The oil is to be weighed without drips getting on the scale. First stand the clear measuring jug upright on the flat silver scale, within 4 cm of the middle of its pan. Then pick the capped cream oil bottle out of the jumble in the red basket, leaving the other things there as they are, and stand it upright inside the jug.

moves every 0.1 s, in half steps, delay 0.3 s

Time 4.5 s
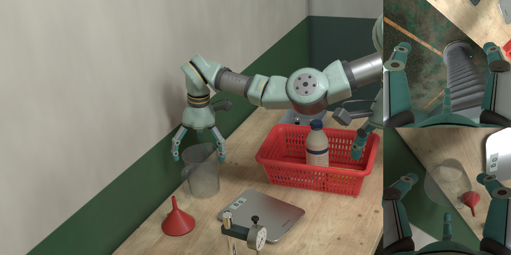C529 R482684551488599507494507400124t500430647i561535647m439535647e553631517 L568625420500600500446500584142t500582647i571459647m429459647e626572380

R506516499
hold
R506500499
hold
hold
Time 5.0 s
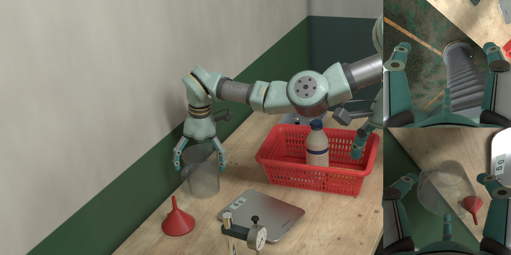C529 R482691552488599507494507400124t500430647i561535647m439535647e554633518 L568625420500600500446500584142t500582647i571459647m429459647e626572380

hold
hold
R506494499
R508492498
R510490497
R510490497
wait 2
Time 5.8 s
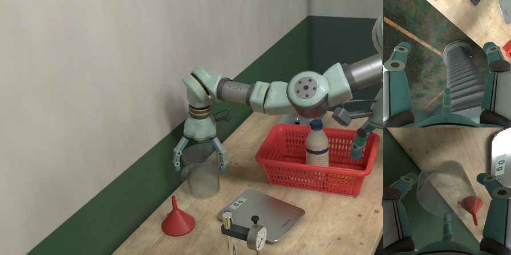C529 R482691552488599507494507400124t500430647i561535647m439535647e554634518 L568625420500600500446500584142t500582647i571459647m429459647e626572380

hold
Rt500506500i496497500m504497500
Rt500513500i490494500m510494500
Ri490494500m510494500
Ri490494500m510494500
Rt500492500i490494500m510494500
Ri490494500m500500501
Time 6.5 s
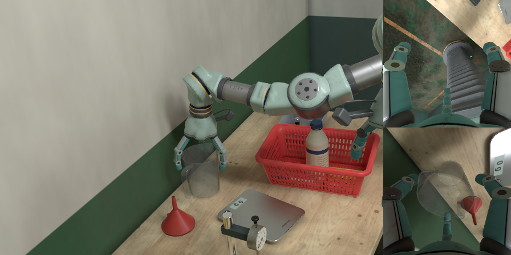C529 R483690551488599507494507400114t500436647i557533647m443533647e554634517 L568625420500600500446500584142t500582647i571459647m429459647e626572380

Rt500498500i495498500m505497500
Rt500508501i490496500m512495500
Rt500513501i486494499m517491499
Rt500510500
Rt500508500i485493499m516492499
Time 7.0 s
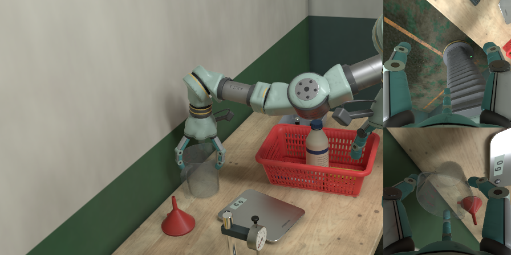C529 R483690551488599507494507400102t500434647i547526647m449528647e554634517 L568625420500600500446500584142t500582647i571459647m429459647e626572380

Rm517492499
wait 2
R506492499
R506478499
R506458499
R509426496
R518408487i484494499m517492499
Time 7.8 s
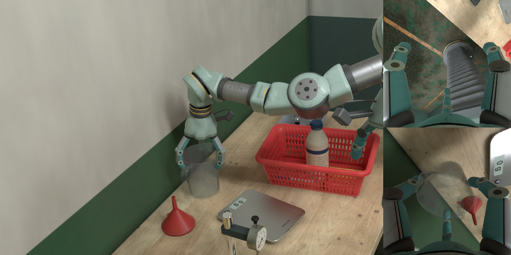C529 R483690551488599507494507400097t500440647i547526647m451527647e554634517 L568625420500600500446500584142t500582647i571459647m429459647e626572380

R543408461
R568426435
R590456415
R600478405
R603492402
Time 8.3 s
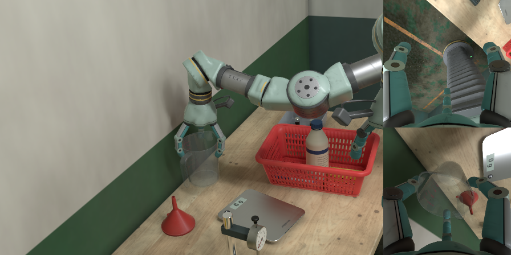C529 R485678550488599507494507400097t500440647i547526647m451527647e553631512 L568625420500600500446500584142t500582647i571459647m429459647e626572380

R605498401
R605504401501500497500
R604510404i484495499m517493499
R598522409
R587530419
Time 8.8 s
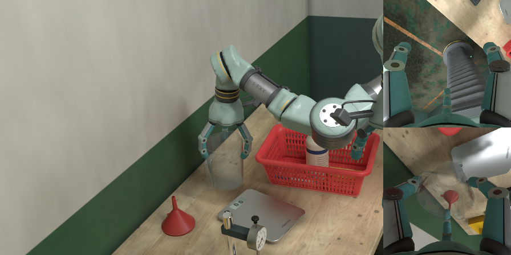C529 R502673532487599507494507400097t500440647i547526647m451528647e561638485 L568625420500600500446500584142t500582647i571459647m429459647e626572380

R565538441
R540538464
R521528483
hold
hold
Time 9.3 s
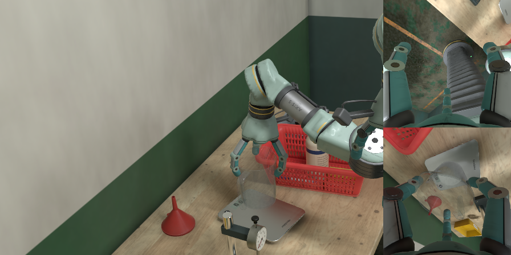C529 R520678515488599508494507400097t500440647i547526647m451528647e575643465 L568625420500600500446500584142t500582647i571459647m429459647e626572380

hold
hold
Rt500506500i483495498m517494498
hold
R500496500
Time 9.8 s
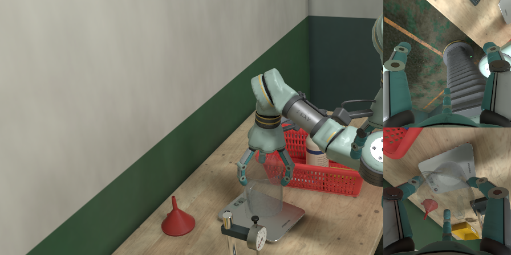C529 R522682513488599508494507400097t500440647i547526647m451528647e579647464 L568625420500600500446500584142t500582647i571459647m429459647e626572380

hold
hold
hold
R503498501
R503508501
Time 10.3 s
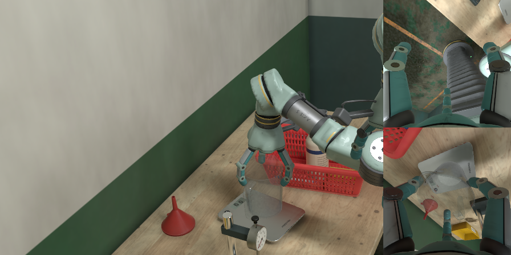C529 R522682513489599508494507400097t500441647i547527647m451528646e578647464 L568625420500600500446500584142t500582647i571459647m429459647e626572380

R504518500i483496498m518494499
R504524498
R504522498
hold
R503504501
hold
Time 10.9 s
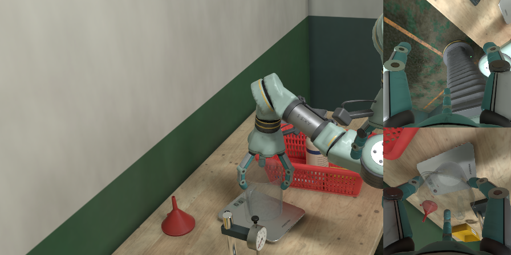C529 R522685513489599508494507400097t500441647i547527647m451529646e579649465 L568625420500600500446500584142t500582647i571459647m429459647e626572380

hold
Rt500504501i488497500m513496500
R502496499t500501500i496499500m504498500
R502494499t500499500i501500500m499500500
R504490498t500498500i502501500m498501500
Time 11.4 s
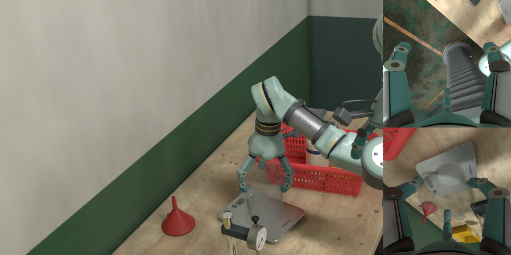C529 R522687513488599508494507400097t500441647i547527647m451529646e580651466 L568625420500600500446500584142t500582647i571459647m429459647e626572380

R504482498t500497500i503502500m498502500
R504468500t500496500i503502500m497502500
R504448500t500489500i512507500m491505500
R504434500t500489500i513508500m489506500
R505430497
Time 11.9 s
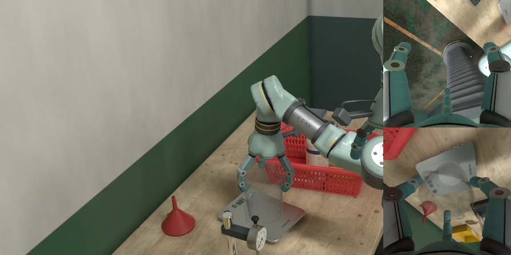C529 R522686513488599508494507400104t500438647i550529647m448530646e580650465 L568625420500600500446500584142t500582647i571459647m429459647e626572380

R505436497
R505454497
Ri501500500
hold
hold
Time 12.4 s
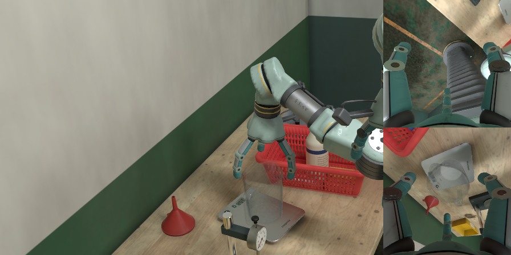C529 R522674512488599508494507400130t500427647i563537647m437536647e576641462 L568625420500600500446500584142t500582647i571459647m429459647e626572380

hold
R514492511t500509500i493496500m507496500
R529486526499500498500t500512500i490494500m510494500
R551478548496500496500t500511500i490494500m510494500
R567472567495500494500t500506500i490494500m510494500
R580470581494500492500t500504500i490494500m510494500
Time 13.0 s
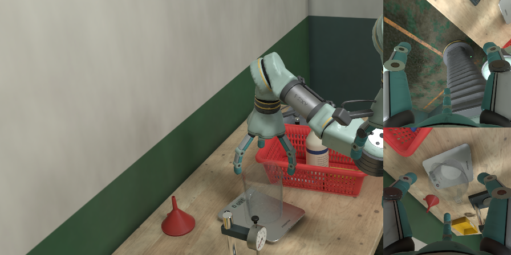C529 R523672513489599508494507400122t500431647i560535647m441535647e576638461 L568625420500600500446500584142t500582647i571459647m429459647e626572380

R589470590496500491500t500504500i490494500m510494500
R594472594495500489500t500506500i490494500m510494500
R596476593495500489500t500508500i490494500m510494500
R596482595496500491500t500509500i490494500m510494500
R596488593496500493500t500509500i490494500m510494500
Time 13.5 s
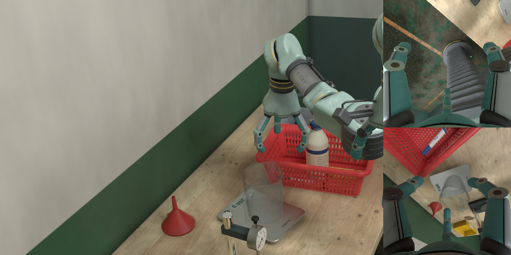C529 R537667527493600504495504400091t500442647i545526647m456525647e570629463 L568625420500600500446500584142t500582647i571459647m429459647e626572380

R595496591496500493500t500510500i495497500m504498500
R589504585t500512500i495497500m504498500
R573510571t500512500m503498500
R555510553499500498500t500503499i494497499m506497499
R534506532t500504500i499499500m502499500
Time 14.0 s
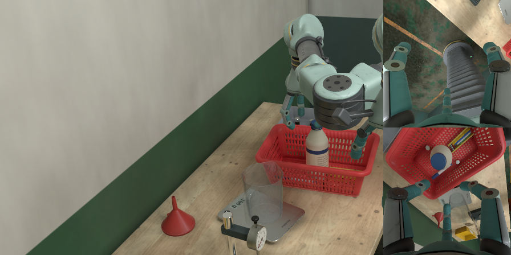C529 R555665546498600501495501400063t500456647i532518647m468518647e559618475 L568625420500600500446500584142t500582647i571459647m429459647e626572380

Rt500503500
hold
R504498500
hold
hold
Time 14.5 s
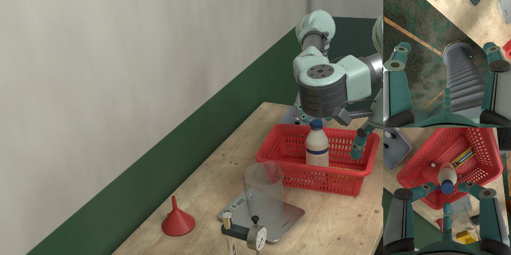C529 R564667555499600500495500400051t500466647i529516647m472516646e555616486 L568625420500600500446500584142t500582647i571459647m429459647e626572380

hold
R504514498
R504528498
R504540498
R502538499500500500500
R502526499
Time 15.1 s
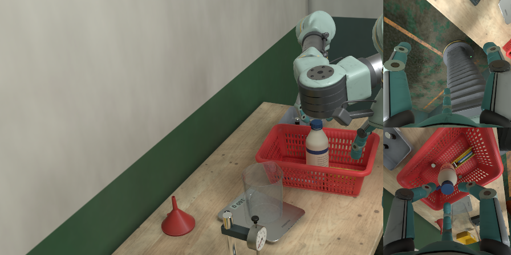C529 R564668555499600500495500400050t500467647i529516647m472517647e555617487 L568625420500600500446500584142t500582647i571459647m429459647e626572380

hold
hold
hold
hold
Rt500509500i492496500m507496500
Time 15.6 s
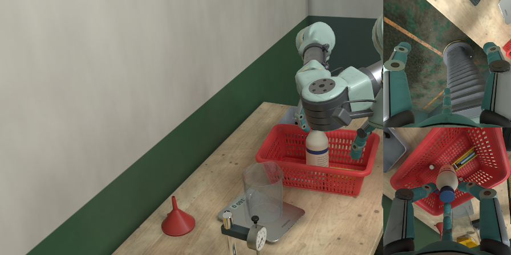C529 R564675554500600500495500400050t500467647i529516647m472517647e556624486 L568625420500600500446500584142t500582647i571459647m429459647e626572380

Rt500513500i489494500m510494500
Rt500513500i489494500m510494500
Rt500509500i489494500m511494500
Rt500501500i495497500m505497500
Rt500507497i493496496m506496497
Rt500517491i481489488m518490489
Rt500526486i471484480m528484480
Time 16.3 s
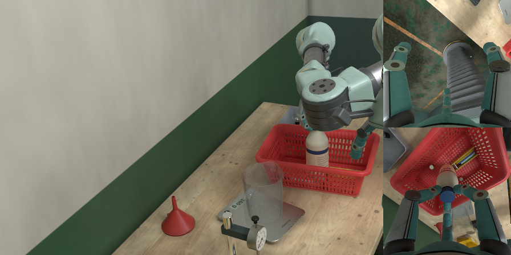C529 R564675554500600500495500400027t500479648i519511648m481511647e556624486 L568625420500600500446500584142t500582647i571459647m429459647e626572380

Rt500527485i469482478m530483478
hold
Rt500525486i469482478
hold
R504486500
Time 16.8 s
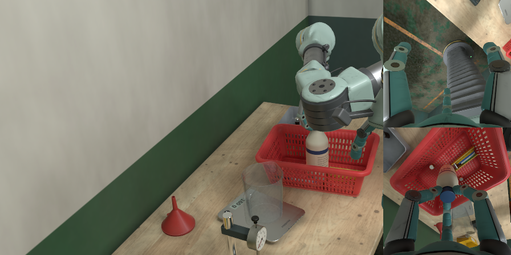C529 R564675554500600500495500400024t500481646i518510647m483510646e556624486 L568625420500600500446500584142t500582647i571459647m429459647e626572380

R504472500
R503446501
R502416499
R504388498
R504368498i470481477m530485479
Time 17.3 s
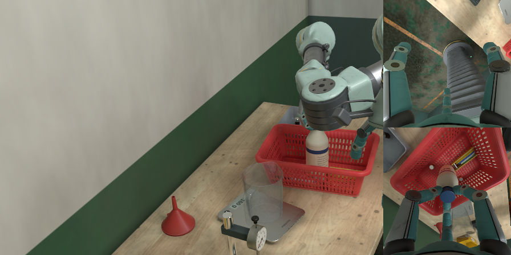C529 R564674554500600500495500400024t500481646i518511647m483510646e556623486 L568625420500600500446500584142t500582647i571459647m429459647e626572380

R499360494e499380494
R488360486e509388482
R471372468e521408461
R449390447e530430443
R431416429e535456431
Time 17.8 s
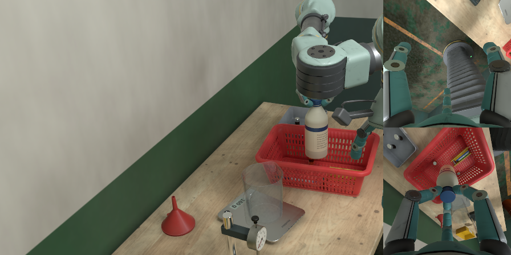C529 R564654554499600500495500400024t500481646i518510647m483510646e554603486 L568625420500600500446500584142t500582647i571459647m429459647e626572380

R417444414m528483480e535490427
R409466407e534508429
R405484404e531526436
R405492404e527528446
R404494402
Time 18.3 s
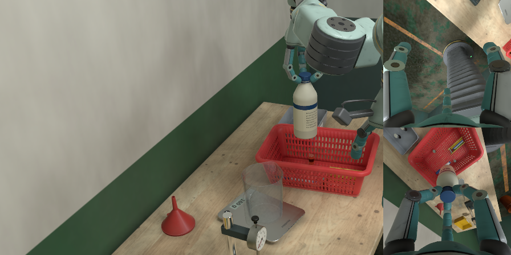C529 R553634544500600500495500400024t500481646i519510647m483510646e559589476 L568625420500600500446500584142t500582647i571459647m429459647e626572380

R407498403
R411502406
R423510418
R439514436
R461514457
